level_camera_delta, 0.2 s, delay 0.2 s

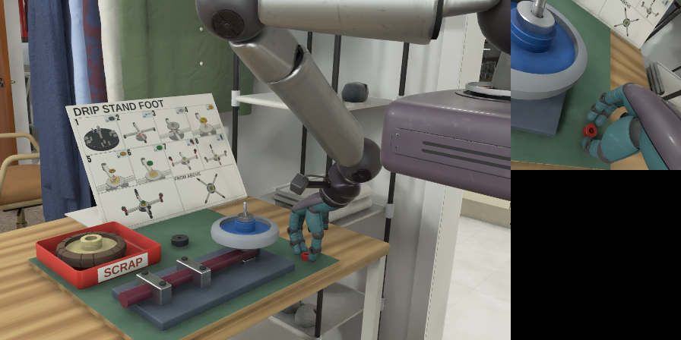R 111 418 941, 0 100 0, -49 0 87, 23, tips 15 27 125, 24 65 125, 7 66 125, -10 40 66, -21 39 60. Camera 447, 1 26 96, 100 -3 0

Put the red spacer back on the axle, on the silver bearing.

R500502500500500500477t500506500i500492500m500492500r500500500l500500500
